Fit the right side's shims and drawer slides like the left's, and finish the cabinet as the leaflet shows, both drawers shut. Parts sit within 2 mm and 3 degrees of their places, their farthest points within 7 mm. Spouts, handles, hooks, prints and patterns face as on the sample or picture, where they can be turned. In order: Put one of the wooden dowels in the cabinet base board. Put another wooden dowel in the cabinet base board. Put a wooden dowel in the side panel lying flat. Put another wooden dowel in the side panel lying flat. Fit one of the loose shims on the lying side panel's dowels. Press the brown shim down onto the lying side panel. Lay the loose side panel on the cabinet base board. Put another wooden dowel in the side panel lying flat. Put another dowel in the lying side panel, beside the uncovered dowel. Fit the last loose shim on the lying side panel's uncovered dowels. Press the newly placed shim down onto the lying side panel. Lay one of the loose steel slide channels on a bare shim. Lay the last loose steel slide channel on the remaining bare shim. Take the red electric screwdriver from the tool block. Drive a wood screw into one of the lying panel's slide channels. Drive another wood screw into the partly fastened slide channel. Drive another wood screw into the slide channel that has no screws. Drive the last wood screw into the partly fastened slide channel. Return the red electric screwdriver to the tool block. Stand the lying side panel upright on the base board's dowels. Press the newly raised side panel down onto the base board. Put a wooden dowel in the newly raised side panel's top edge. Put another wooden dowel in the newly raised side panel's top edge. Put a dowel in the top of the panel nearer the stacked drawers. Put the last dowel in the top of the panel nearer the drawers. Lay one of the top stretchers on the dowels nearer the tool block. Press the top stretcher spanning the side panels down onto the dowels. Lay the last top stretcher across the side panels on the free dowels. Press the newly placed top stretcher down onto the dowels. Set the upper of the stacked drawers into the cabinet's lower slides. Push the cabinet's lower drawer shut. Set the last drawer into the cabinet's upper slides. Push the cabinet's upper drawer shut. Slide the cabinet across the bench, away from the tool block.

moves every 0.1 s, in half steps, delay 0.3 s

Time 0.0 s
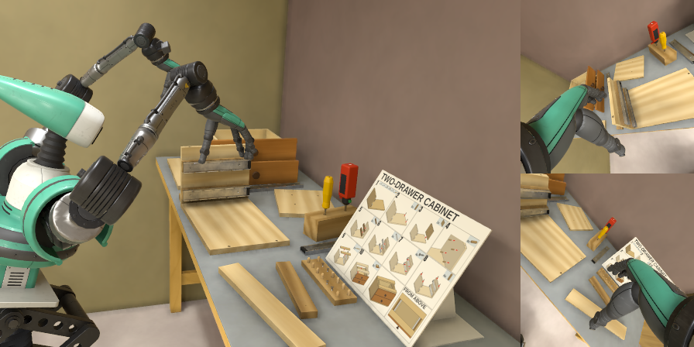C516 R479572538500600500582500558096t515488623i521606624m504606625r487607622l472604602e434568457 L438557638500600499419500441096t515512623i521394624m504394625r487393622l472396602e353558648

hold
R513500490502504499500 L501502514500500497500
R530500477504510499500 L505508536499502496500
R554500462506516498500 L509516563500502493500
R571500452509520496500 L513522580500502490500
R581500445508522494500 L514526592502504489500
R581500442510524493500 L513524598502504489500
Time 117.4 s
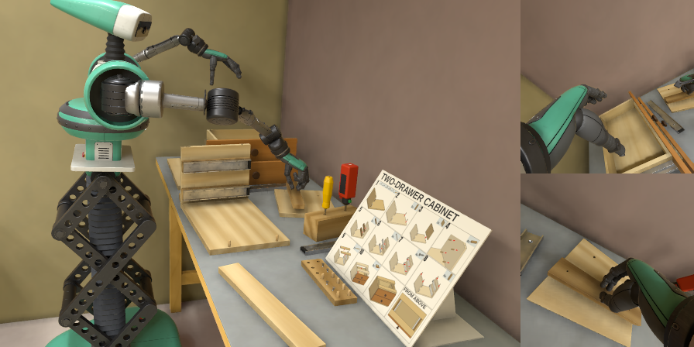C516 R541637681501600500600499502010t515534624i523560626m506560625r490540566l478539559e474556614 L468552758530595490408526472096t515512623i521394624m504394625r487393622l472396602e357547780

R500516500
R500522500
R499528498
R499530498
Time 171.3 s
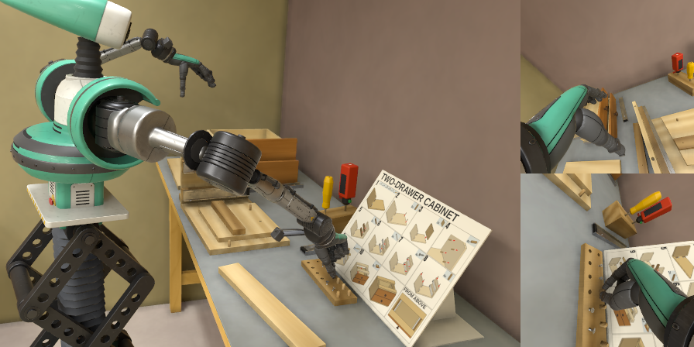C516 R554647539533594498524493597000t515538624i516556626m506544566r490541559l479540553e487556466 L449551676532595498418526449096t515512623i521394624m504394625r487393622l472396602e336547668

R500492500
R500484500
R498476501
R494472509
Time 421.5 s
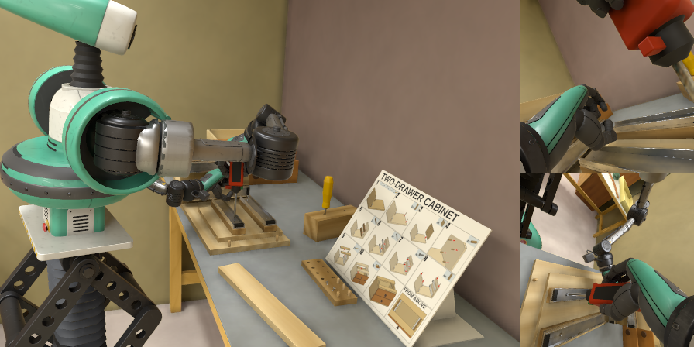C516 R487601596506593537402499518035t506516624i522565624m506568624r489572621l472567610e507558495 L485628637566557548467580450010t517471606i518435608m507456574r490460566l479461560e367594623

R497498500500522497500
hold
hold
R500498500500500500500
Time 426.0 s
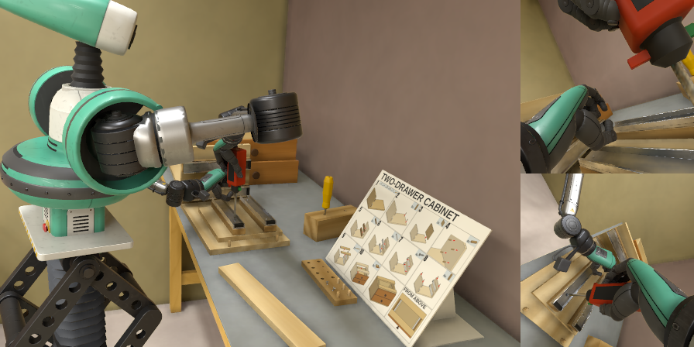C516 R485601599533592520448501585035t506516624i520565624m505568624r488572621l471566609e508539492 L485628637566557548467580450010t517471606i518435608m507456574r490460566l479461560e367594623

hold
hold
R500498497
hold
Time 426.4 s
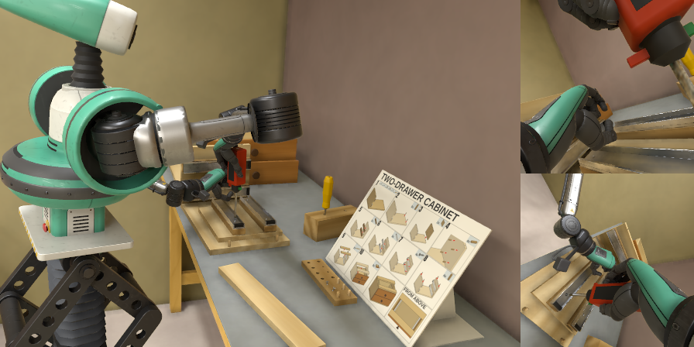C516 R485601599533592520448501585035t506516624i520565624m505568624r488572621l471566609e508539492 L485628637566557548467580450010t517471606i518435608m507456574r490460566l479461560e367594623

hold
hold
hold
hold
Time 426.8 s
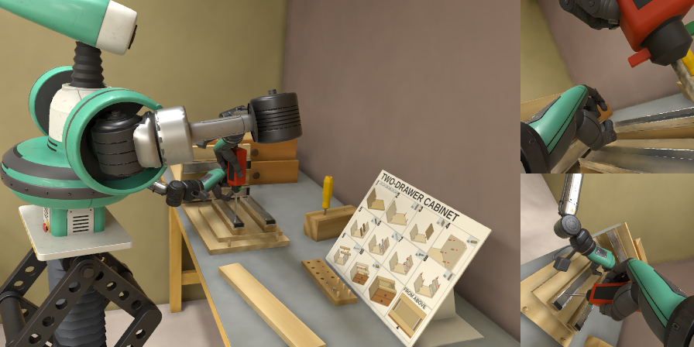C516 R486601599533592520448500585035t506516624i520565624m505568624r488572621l471566609e508539491 L485628637566557548467580450010t517471606i518435608m507456574r490460566l479461560e367594623

R499500498
hold
hold
R500498500
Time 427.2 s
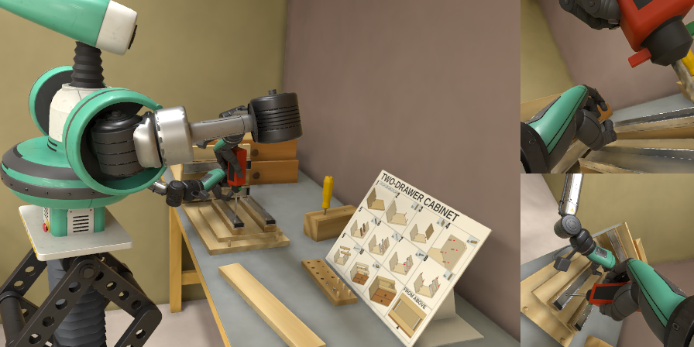C516 R486601599533592520448500585035t506516624i520565624m505568624r488572621l471566609e508539491 L485628637566557548467580450010t517471606i518435608m507456574r490460566l479461560e367594623

hold
Rt505547482l501499500
R499498498500502500500
R498498501500510500500
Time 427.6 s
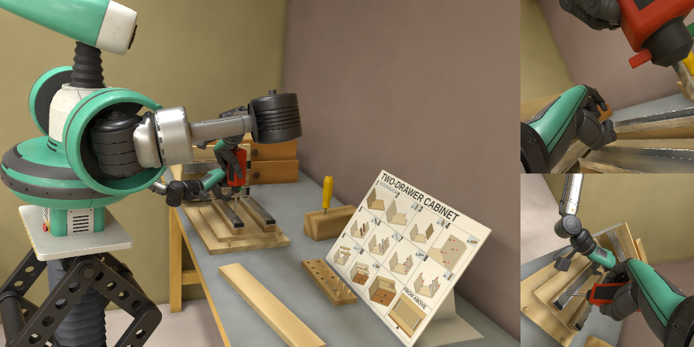C516 R486601599533592520448500585035t506516624i520565624m505568624r488572621l471566609e508540491 L485628637566557548467580450010t517471606i518435608m507456574r490460566l479461560e367594623

R497498502500516500500e494488512
R497498502499514498500
hold
hold
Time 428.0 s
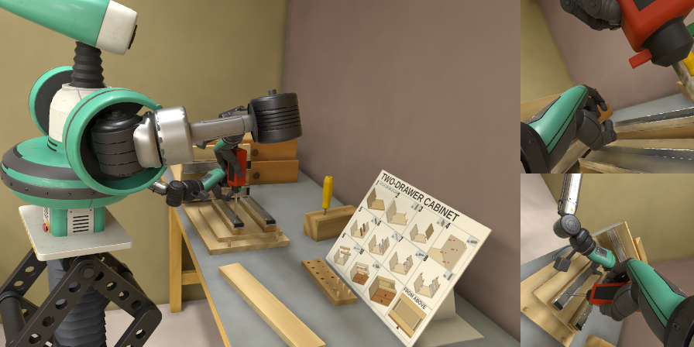C516 R486601599534592518452500588035t506516624i520565624m505568624r488572621l471566609e507539492 L485628637566557548467580450010t517471606i518435608m507456574r490460566l479461560e367594623

hold
R500498500500508500500
R500498503500518500500
hold
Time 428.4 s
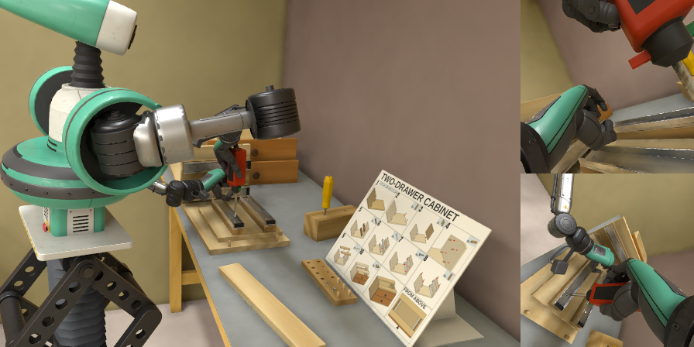C516 R485601599535592516456501590035t506516624i520565624m505568624r488572621l471566609e507538493 L485628637566557548467580450010t517471606i518435608m507456574r490460566l479461560e367594623

hold
hold
hold
R500500503500510500500
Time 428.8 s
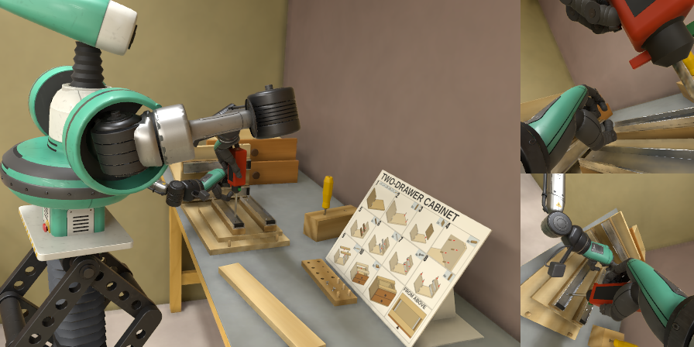C516 R485601599537592513463501593035t506516624i520565624m505568624r488572621l471566609e506537494 L485628637566557548467580450010t517471606i518435608m507456574r490460566l479461560e367594623

R498500504500518500500
R498498504500516500500
hold
hold
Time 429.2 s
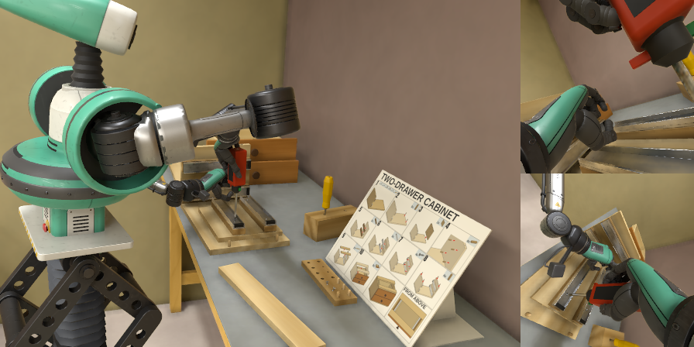C516 R485601599537592512467501594035t505516624i520565624m505568624r488572621l471566609e506537496 L485628637566557548467580450010t517471606i518435608m507456574r490460566l479461560e367594623

hold
R500500500502508499500
R500500503502518499500e494492512
R498500501500514500500
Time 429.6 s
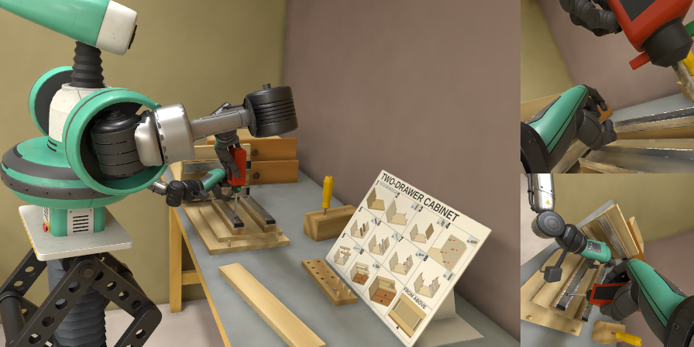C516 R486601600538592510472501596035t505516624i520565624m505568624r488572621l471566609e506537496 L485628637566557548467580450010t517471606i518435608m507456574r490460566l479461560e367594623

hold
hold
hold
R501500502500512500500
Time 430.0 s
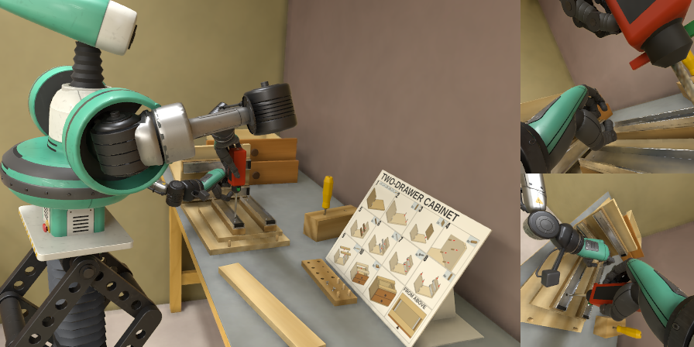C516 R485601600539592507480501598035t505516624i520565624m505568624r488572621l471566609e505536498 L485628637566557548467580450010t517471606i518435608m507456574r490460566l479461560e367594623

R501500504500522500500
R498500504499518498500
hold
hold
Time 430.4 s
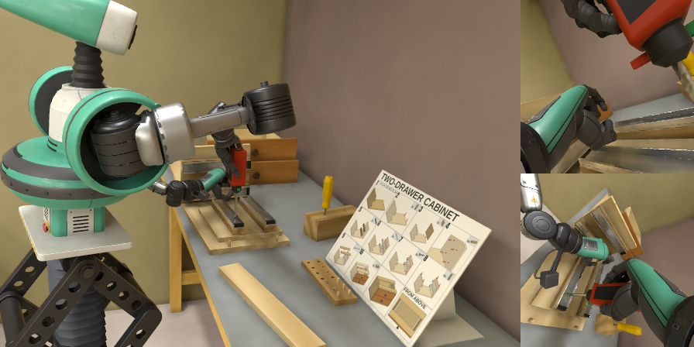C516 R486601600539592504488500599035t505516624i520565624m505568624r488572621l471566609e504536500 L485628637566557548467580450010t517471606i518435608m507456574r490460566l479461560e367594623

hold
R500500500500512500500
R500500503500522500500
hold
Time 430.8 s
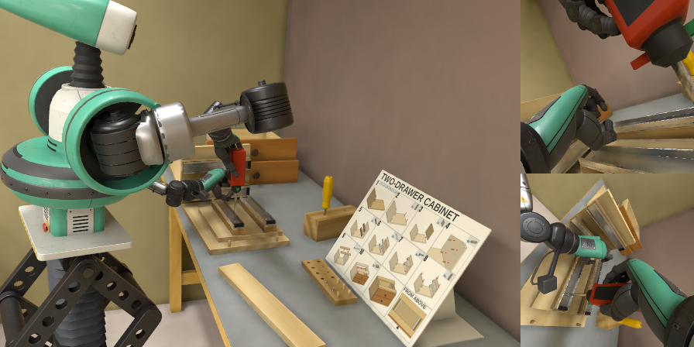C516 R486601600540592503491501600035t505517624i520565624m505568624r488572621l471566609e504536501 L485628637566557548467580450010t517471606i518435608m507456574r490460566l479461560e367594623

R500500503500506500500
hold
hold
hold
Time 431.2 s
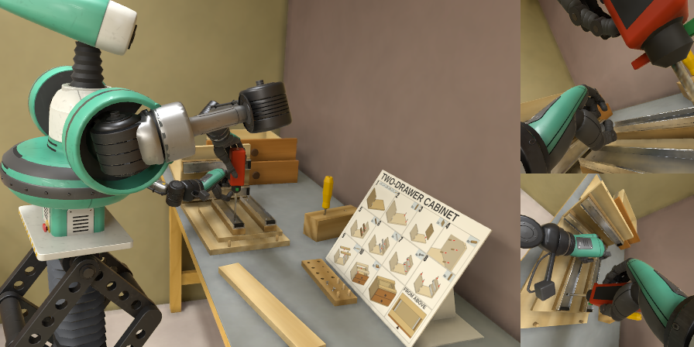C516 R486601601540592499501500600035t505516624i520565624m505568624r488572621l471566609e503536503 L485628637566557548467580450010t517471606i518435608m507456574r490460566l479461560e367594623

R500496500
R500494500
hold
hold
hold
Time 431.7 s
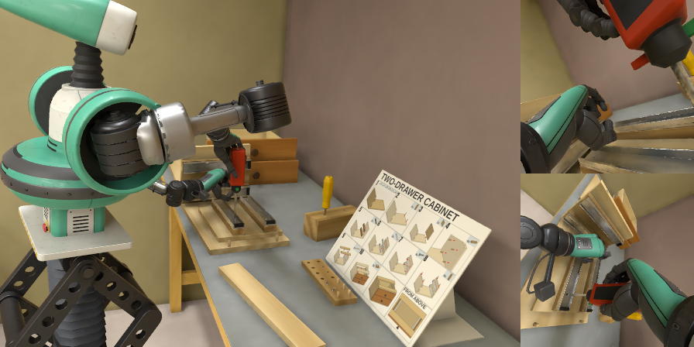C516 R486601601539592499501501600035t505516624i520565624m505568624r488572621l471566609e503536503 L485628637566557548467580450010t517471606i518435608m507456574r490460566l479461560e367594623

R499494498
R499494498499500498500
hold
hold
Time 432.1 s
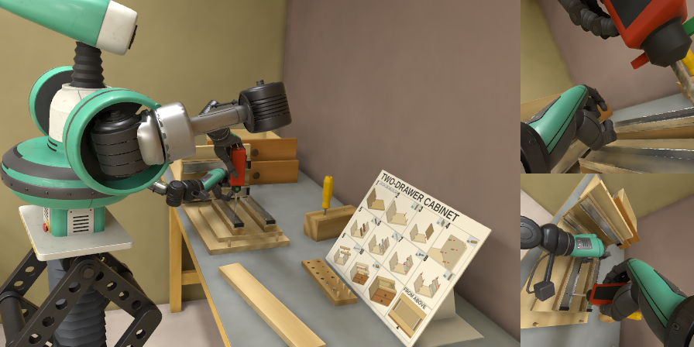C516 R486601601539592499501501600035t505516624i520565624m505568624r488572621l471566609e503536503 L485628637566557548467580450010t517471606i518435608m507456574r490460566l479461560e367594623

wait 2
R499500498
hold
R500502500
R500502500
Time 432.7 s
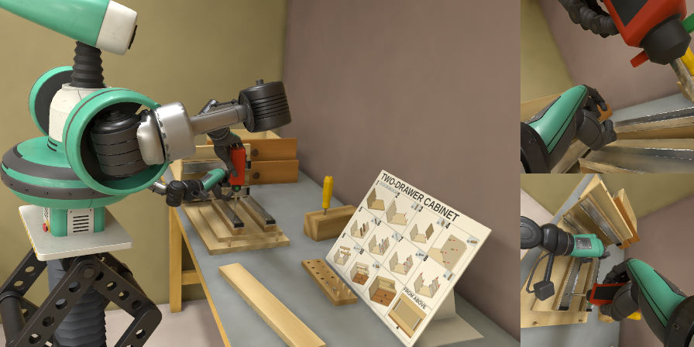C516 R486601601540592499501501600035t505517624i520565624m505568624r488572621l471566610e502536503 L485628637566557548467580450010t517471606i518435608m507456574r490460566l479461560e367594623

hold
R499502498
hold
R500504497
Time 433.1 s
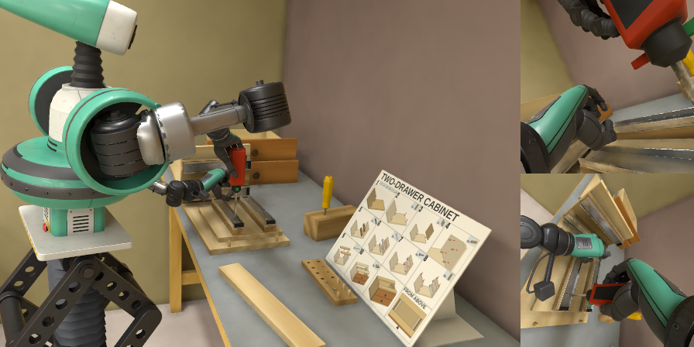C516 R486601601540592499501501600035t505516624i520565624m505568624r488572621l471566610e502536503 L485628637566557548467580450010t517471606i518435608m507456574r490460566l479461560e367594623

R502506499
hold
R500508500
hold
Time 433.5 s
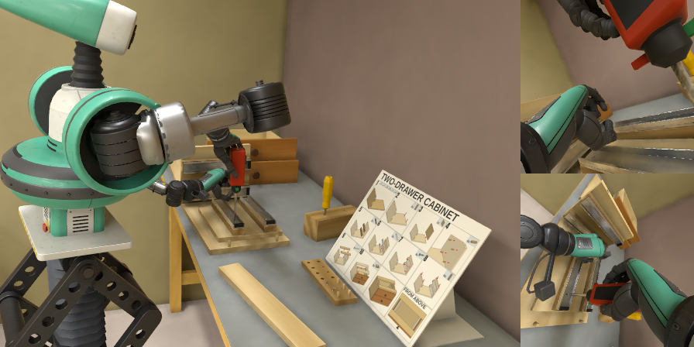C516 R486601601540592499501501600035t505516624i520565624m505568624r488572621l471566609e503537503 L485628637566557548467580450010t517471606i518435608m507456574r490460566l479461560e367594623

Rt508547483i500477490r499495499l501499500
hold
hold
hold
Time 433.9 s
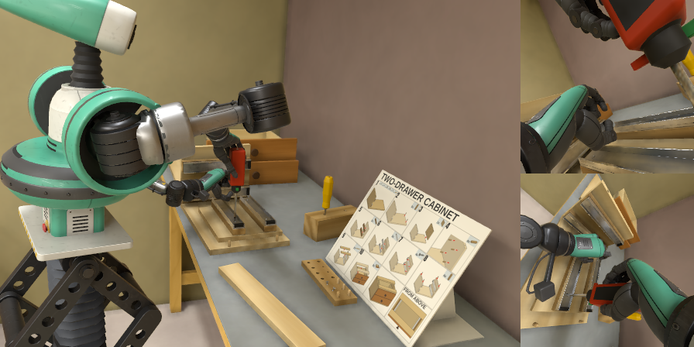C516 R485602601540592499500501600035t505516624i520565624m505568624r488572621l471566610e502537503 L485628637566557548467580450010t517471606i518435608m507456574r490460566l479461560e367594623

hold
hold
hold
hold
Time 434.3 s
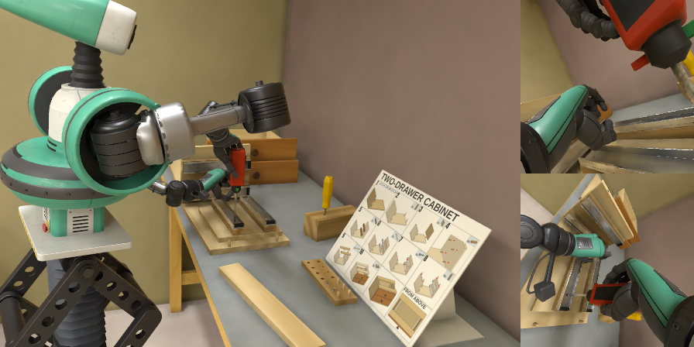C516 R485602601540592499500501600035t505516624i519565624m505568624r487572621l470566610e502537503 L485628637566557548467580450010t517471606i518435608m507456574r490460566l479461560e367594623

hold
hold
hold
hold
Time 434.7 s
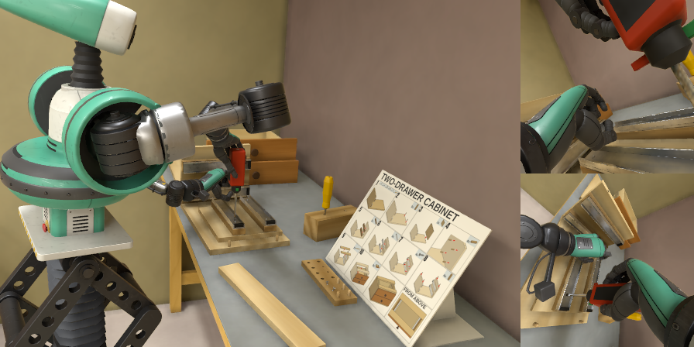C516 R485602601540592499500501600035t505516624i519565624m505568624r487572621l470566610e502537503 L485628637566557548467580450010t517471606i518435608m507456574r490460566l479461560e367594623

hold
hold
R502508499
R502510499
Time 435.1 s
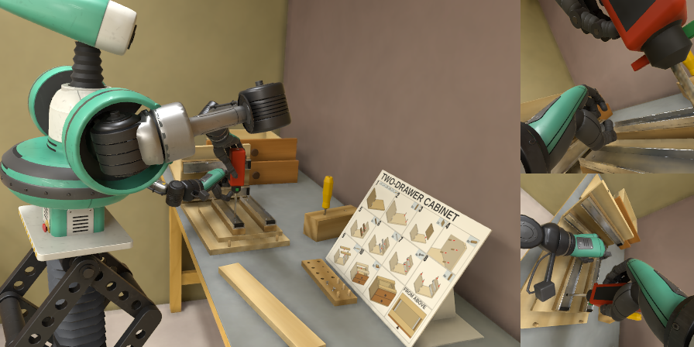C516 R485602601540592499500501600035t505516624i519565624m505568624r487572621l470566610e502537503 L485628637566557548467580450010t517471606i518435608m507456574r490460566l479461560e367594623

hold
R503512498
R503512498
R503514498
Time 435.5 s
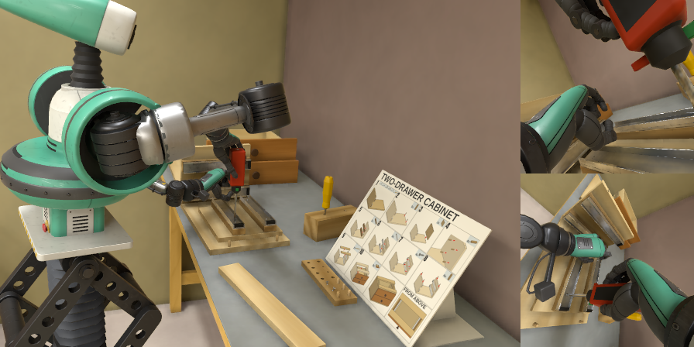C516 R485602601540591499500501600035t504516624i519565624m505568624r487572621l470566610e502537503 L485628637567557548467580450010t517471606i518435608m507456574r490460566l479461560e367594623

R502514499
R502516499
R503516498
R503518498
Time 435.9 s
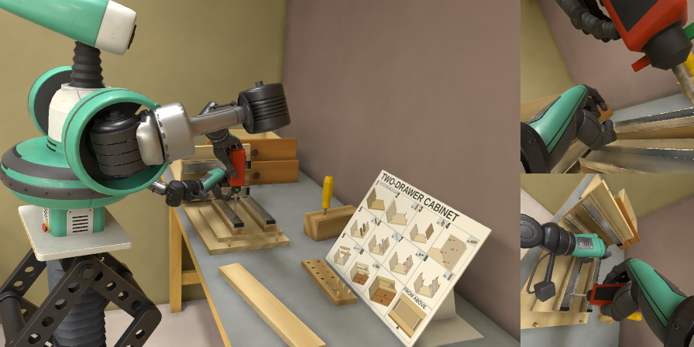C516 R485602601541591499500501600035t504516623i519564624m505568624r487572621l470566610e502537503 L485628637567557548467580450010t517471606i518435608m507456574r490460566l479461560e367594623

R503518498t510548483
R503518498e498500504
R503520498
R503520498
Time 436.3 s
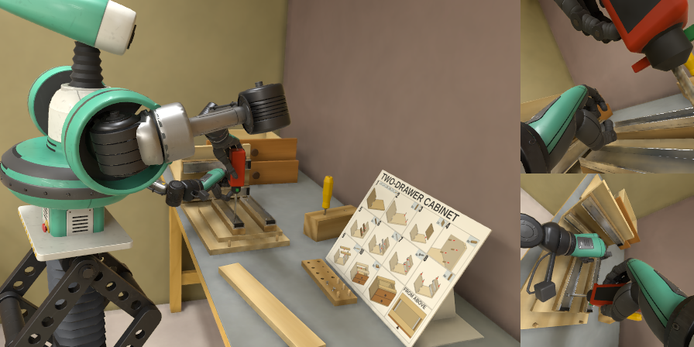C516 R485602601541591500500500600035t503516623i519564624m505568624r487572621l470567610e502537504 L485628637567557548467580450010t517471606i518435608m507456574r490460566l479461560e367594623

R503520498
R503520498
hold
Rt512548483m500489496
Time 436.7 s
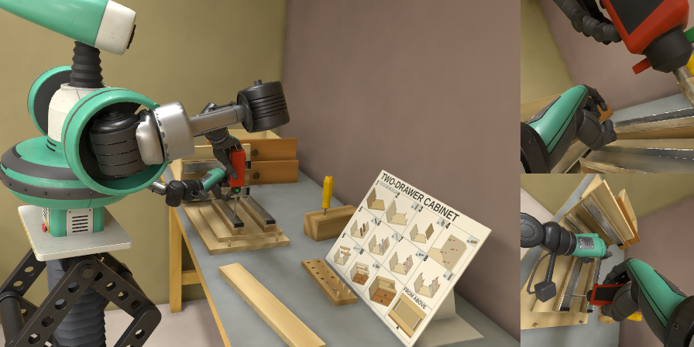C516 R485603601541591500500500600035t503516623i519564623m505568624r487572621l470567610e502536504 L485628637567557548467580450010t517471606i518435608m507456574r490460566l479461560e367594623

hold
hold
hold
hold
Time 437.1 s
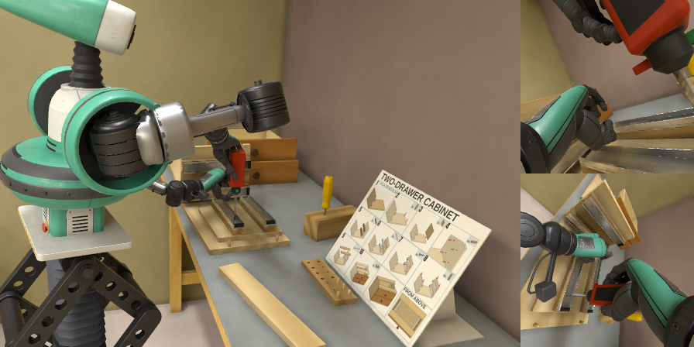C516 R485603601541591500500500600035t503516623i519564623m504568624r487572621l470567610e502537504 L485628637567557548467580450010t517471606i518435608m507456574r490460566l479461560e367594623

hold
R503518498
hold
R503520498
